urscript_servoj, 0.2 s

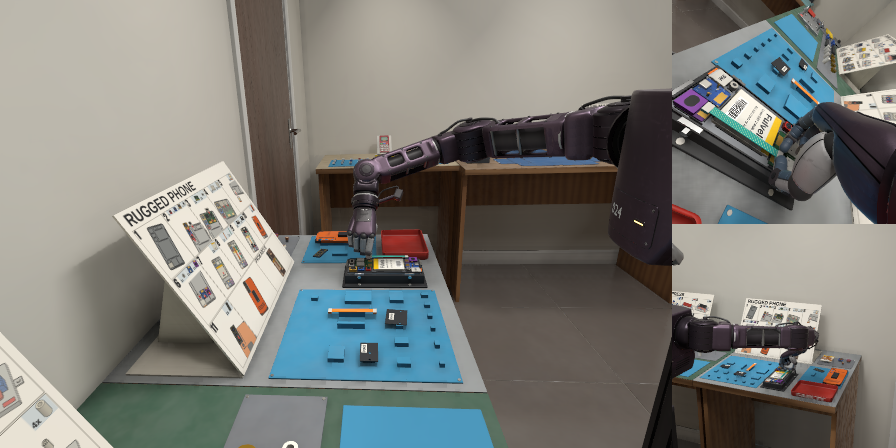R joints 81 50 -98 67 129 -67 -87, 525 -236 35, 1 0 -100, -1 100 0, 1, tips 14 28 90, 15 46 92, 5 38 55, -8 36 49, -18 34 45. Torso joints 615. Base. Camera 432 606 411, 18 -93 -32, -98 -18 -4
servoj([1.4194, 0.8694, -1.7162, 1.1692, 2.2553, -1.1616, -1.5105])
rq_move(251)
set_thumb([0.014, 0.028, 0.090])
set_index([0.015, 0.046, 0.092])
set_middle([0.005, 0.038, 0.055])
set_ring([-0.008, 0.036, 0.049])
set_little([-0.018, 0.034, 0.045])
set_torso([0.615])
set_base([0.000, 0.000, 0.0000])

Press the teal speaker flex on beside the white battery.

servoj([1.4076, 0.8669, -1.7138, 1.1637, 2.2548, -1.1558, -1.5186])
rq_move(255)
set_thumb([0.014, 0.032, 0.088])
set_index([0.016, 0.042, 0.090])
